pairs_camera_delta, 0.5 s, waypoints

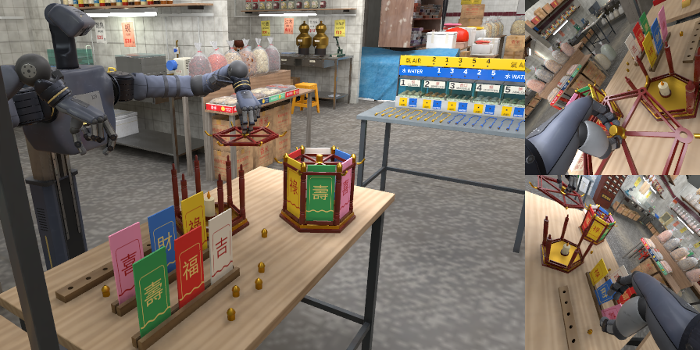R -416 -64 1071, 0 94 34, 99 -5 13, 40, tips 15 19 124, 24 74 125, 6 74 125, -10 40 66, -22 39 59. L -62 -165 1549, 1 94 34, -38 -31 87, 14, tips 15 -31 124, 24 -61 126, 5 -60 125, -10 -43 56, -22 -42 51. Base. Camera 652, -1 -94 -34

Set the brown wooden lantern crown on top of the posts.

R: position x=+0 y=+0 z=+0 grip=+1 thumb thumb_x=+0 thumb_y=+0 thumb_z=+0 index index_x=+0 index_y=+0 index_z=+0 middle middle_x=+0 middle_y=+0 middle_z=+0 ring ring_x=+0 ring_y=+0 ring_z=+0 little little_x=+0 little_y=+0 little_z=+0 | L: position x=-100 y=+39 z=-163 rotation rx=-0.2 ry=-0.2 rz=+0.4 grip=-13 thumb thumb_x=+2 thumb_y=-15 thumb_z=-4 index index_x=-2 index_y=+10 index_z=-3 middle middle_x=+0 middle_y=+6 middle_z=-2 ring ring_x=+0 ring_y=+1 ring_z=+0 little little_x=+0 little_y=+0 little_z=+0 | base forward=+0 left=+0 turn_left=+0.0
